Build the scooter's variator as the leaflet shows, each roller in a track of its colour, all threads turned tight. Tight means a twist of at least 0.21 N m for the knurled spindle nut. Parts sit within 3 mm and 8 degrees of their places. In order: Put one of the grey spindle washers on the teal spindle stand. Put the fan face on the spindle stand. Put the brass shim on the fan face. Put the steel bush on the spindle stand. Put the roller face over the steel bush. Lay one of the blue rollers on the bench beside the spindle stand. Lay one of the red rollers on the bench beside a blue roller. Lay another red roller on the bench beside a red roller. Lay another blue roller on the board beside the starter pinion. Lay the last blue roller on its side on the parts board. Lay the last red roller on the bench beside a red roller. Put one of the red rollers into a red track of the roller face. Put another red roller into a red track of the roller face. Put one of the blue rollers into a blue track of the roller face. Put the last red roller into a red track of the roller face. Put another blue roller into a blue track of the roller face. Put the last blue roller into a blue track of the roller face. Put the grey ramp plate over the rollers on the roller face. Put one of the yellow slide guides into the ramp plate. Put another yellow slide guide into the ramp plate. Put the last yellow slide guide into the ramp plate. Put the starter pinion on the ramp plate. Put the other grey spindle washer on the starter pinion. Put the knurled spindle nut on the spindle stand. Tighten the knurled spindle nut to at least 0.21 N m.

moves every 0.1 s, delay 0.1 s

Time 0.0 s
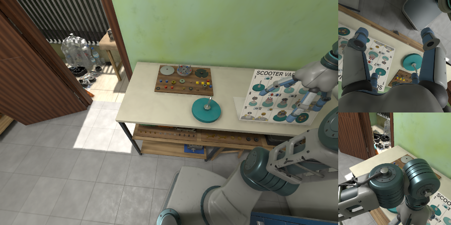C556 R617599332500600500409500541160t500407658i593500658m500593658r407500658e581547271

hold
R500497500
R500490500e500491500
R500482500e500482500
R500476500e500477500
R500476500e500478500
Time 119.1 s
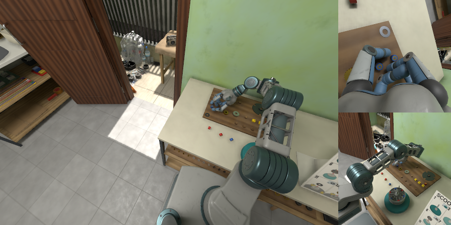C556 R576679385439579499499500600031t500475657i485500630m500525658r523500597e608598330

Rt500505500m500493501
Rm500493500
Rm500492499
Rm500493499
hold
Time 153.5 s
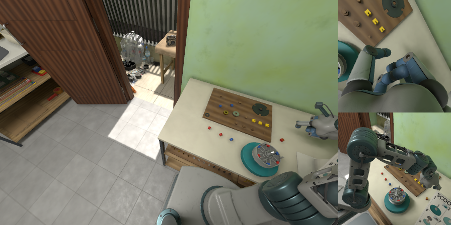C556 R669645324520589541589500455034t500474658i485500630m500526657r523500597e606550262

R498519500508532494500e482497507
R498524500507531493500
R498530500505527493500
R498534501504521494500
R499535501502513496500
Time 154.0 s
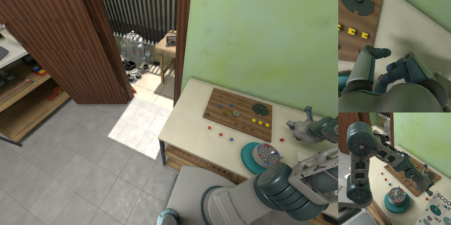C556 R669658324549580534556501417034t500474658i485500630m500526657r523500597e602550272

R499533500501506498500
R499531500500502499500
R500529500
R500522501
R500514500
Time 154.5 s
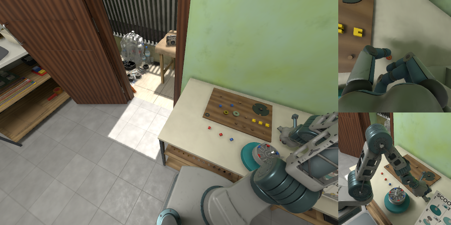C556 R668674324552579532551500414034t500474658i485500630m500526657r523500597e611557285

R499506500
R500502500
hold
hold
hold
hold
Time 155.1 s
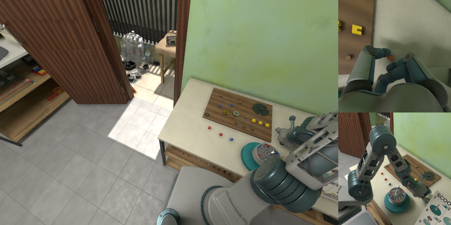C556 R668675324552579532552500414034t500474658i485500630m500526657r523500597e612558286

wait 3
R499504500
R499509500
R500512500
R500513500
R500511500
R500507500
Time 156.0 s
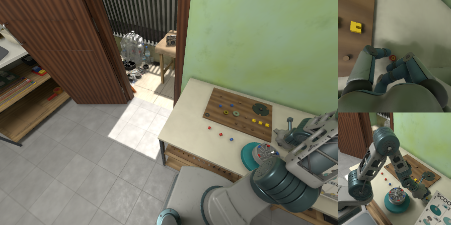C556 R668681324552579532552500414034t500474658i485500630m500526657r523500597e616561290

hold
hold
hold
Rt500506500m500493501
hold
Rm500493501
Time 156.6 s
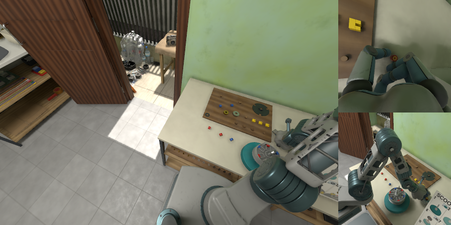C556 R668682324552579532552500414028t500477658i485500630m500523658r523500597e616562290

Rm500493500
Rm500491499
Rm500493499
hold
Rt500501499m500495498
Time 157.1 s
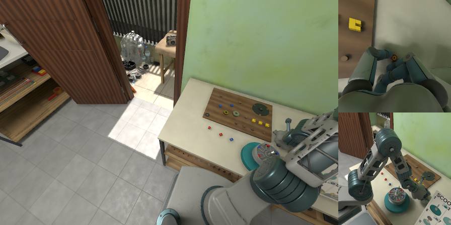C556 R668682324552579532552500414016t500479658i485500630m500514658r523500597e616562290

Rm500494498
Rt500502498m500492497
Rt500503498m500492496
Rt500505497m500492496
Rt500506498
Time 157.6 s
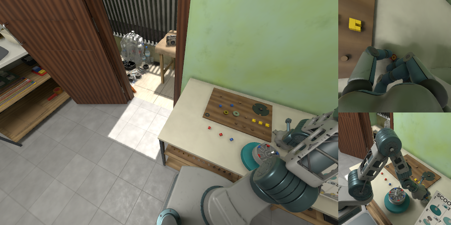C556 R668682324552579532552500414014t500479657i485500630m500511658r523500597e616562290

R500497500
R500490500
R492482502498500502500
R477479506495500507500
R461482512492500513500
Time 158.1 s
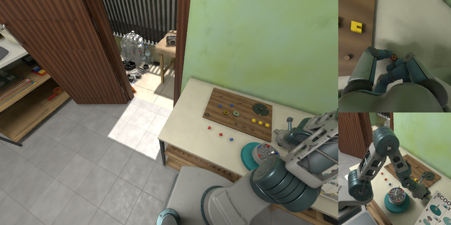C556 R666677325551581530552500414013t500479657i485500630m500511658r523500597e609556287

R448490516490500518500
R441496518488500520500
R438499518487500521500
R437499517487500521500
R437500514487500522500e491502516
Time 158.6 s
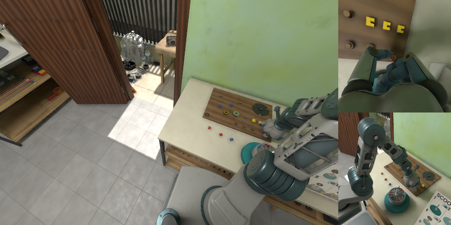C556 R633673333518598511552500414013t500479657i485500630m500511658r523500597e596552291

R437500511487500522500e495504518
R437500507486500522500e497506520
R436500504487500522500
R435501501487500522500
R436501498487500522500
